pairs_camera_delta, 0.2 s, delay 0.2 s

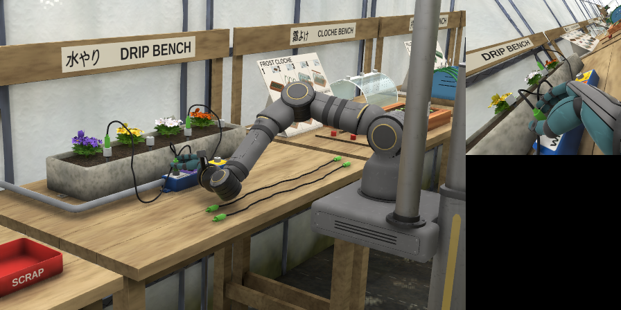R -152 21 1834, -92 -5 38, 38 -31 87, 24, tips 13 21 105, 20 57 105, 6 58 105. Base. Camera 580, 3 -96 -26

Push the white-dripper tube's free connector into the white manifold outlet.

position x=+6 y=-1 z=-3 rotation rx=+0.0 ry=+0.0 rz=+0.1 grip=+2 thumb thumb_x=+0 thumb_y=-1 thumb_z=+0 index index_x=+0 index_y=+4 index_z=+0 middle middle_x=+0 middle_y=+1 middle_z=+0 | base forward=+0 left=+0 turn_left=+0.0
